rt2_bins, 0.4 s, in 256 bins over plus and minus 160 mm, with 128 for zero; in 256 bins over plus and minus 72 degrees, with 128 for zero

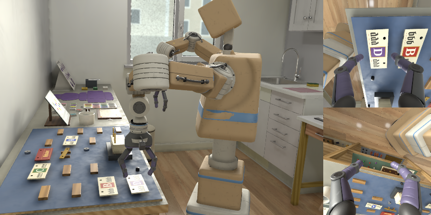R 377 -261 151, 0 0 -100, -71 70 0, 68, tips 0 -43 146, 0 42 147. L 254 371 65, 0 -1 -100, 84 54 0, 68, tips 0 43 146, 0 -42 147. Base. Camera -97 1279 518, 28 -93 -22, -95 -30 3

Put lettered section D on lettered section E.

0 128 128 128 128 128 128 116 128 128 128 128 128 128 129 127 128 128 128 128 118 128 128 128 128 128 128 128 128 128
